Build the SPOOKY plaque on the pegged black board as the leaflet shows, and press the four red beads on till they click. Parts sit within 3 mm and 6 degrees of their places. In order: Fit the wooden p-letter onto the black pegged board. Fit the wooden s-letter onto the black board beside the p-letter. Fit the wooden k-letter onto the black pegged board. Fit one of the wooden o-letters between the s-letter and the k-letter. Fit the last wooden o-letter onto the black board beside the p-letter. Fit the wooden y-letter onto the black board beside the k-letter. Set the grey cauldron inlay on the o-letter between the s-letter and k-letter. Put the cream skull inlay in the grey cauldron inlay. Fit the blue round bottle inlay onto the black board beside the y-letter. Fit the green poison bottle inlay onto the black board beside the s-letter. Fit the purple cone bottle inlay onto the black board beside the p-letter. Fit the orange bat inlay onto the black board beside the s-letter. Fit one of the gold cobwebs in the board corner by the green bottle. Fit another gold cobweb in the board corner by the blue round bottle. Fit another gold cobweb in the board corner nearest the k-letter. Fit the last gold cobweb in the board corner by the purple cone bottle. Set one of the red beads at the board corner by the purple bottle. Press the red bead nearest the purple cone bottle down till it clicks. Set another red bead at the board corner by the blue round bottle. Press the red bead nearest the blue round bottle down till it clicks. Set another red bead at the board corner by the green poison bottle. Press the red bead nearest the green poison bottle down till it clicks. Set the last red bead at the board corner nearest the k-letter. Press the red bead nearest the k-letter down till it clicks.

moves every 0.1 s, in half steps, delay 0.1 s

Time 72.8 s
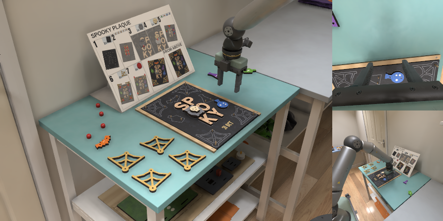C535 R559674541500600500575500434069e614559496

R565500610500446500500
R565500610500446500500
R563500610500444500500
R564502608500446500500
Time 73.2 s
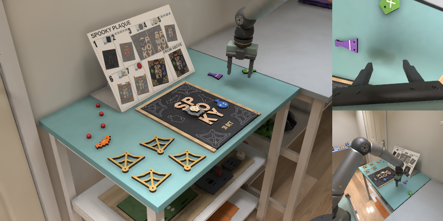C535 R573674565500600500595500470069e621560512

R561506605500448500500
R550514585500458500500
R535520559500472500500
R519516531502484499500
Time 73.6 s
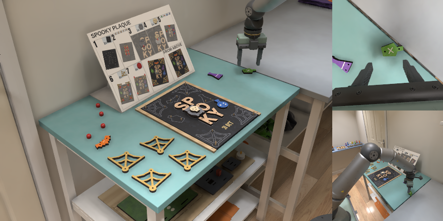C535 R586675588500600499600500508069e629565527

R507508512502492499500
hold
hold
R498512501500502500500
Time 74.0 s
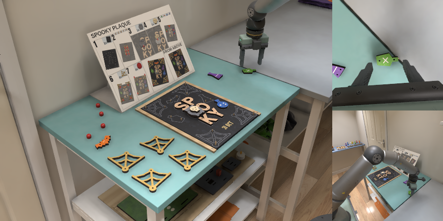C535 R588677592500600500599500516069e630567530

R498526501
R500534500
R499532498
R500524500
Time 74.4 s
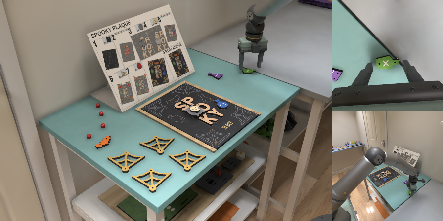C535 R588682592500600500599500516069e629570532

R500514500
hold
hold
R500500500500500500480
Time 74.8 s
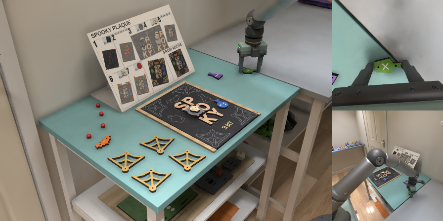C535 R588686592500600500599500515069e628571533

hold
hold
hold
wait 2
R500484500500500500504
